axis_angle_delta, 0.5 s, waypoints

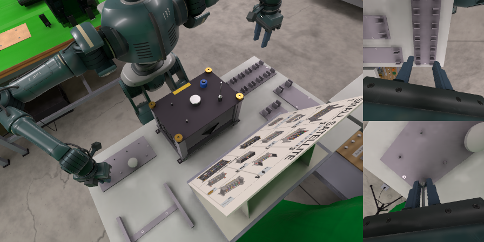R 342 -443 36, -1 0 -100, 50 86 0, 15. L 320 351 237, 0 0 -100, -97 23 0, 42. Base. Camera 731 -255 763, -49 23 -84, 57 81 -11

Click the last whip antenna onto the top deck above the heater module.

right position: 0.6 3.0 9.6; gripper: 0.0
left position: 0.0 0.0 0.0
